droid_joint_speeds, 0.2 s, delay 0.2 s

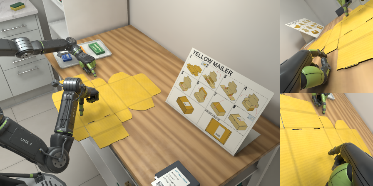R joints 30 23 -36 114 34 -86 11, 451 -72 906, -3 -2 -100, 80 60 -4, 72, tips 15 -12 123, 15 106 124, 7 43 74, -10 40 66, -21 39 60. L joints 58 22 -31 18 103 -80 -102, 603 229 842, 10 -41 -91, -26 87 -42, 0, tips 33 -78 94, 29 -110 121, 5 -40 64, -10 -37 59, -22 -37 54. Torso joints 461. Base. Camera 150 -977 1761, 42 64 -65, 83 -55 0

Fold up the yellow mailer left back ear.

[-0.11, 0.01, -0.04, -0.10, -0.09, 0.21, -0.06, 0.26, 0.000, 0.000, 0.000, 0.000, 0.000, 0.000, 0.000, 0.000, 0.000, 0.000, 0.000, 0.000, 0.000, 0.000, 0.000, 0.01, 0.00, 0.00, -0.02, 0.00, 0.00, -0.01, 1.00, 0.000, 0.000, 0.000, 0.000, 0.000, 0.000, 0.000, 0.000, 0.000, 0.000, 0.000, 0.000, 0.000, 0.000, 0.000, 0.000, 0.000, 0.000, 0.00]
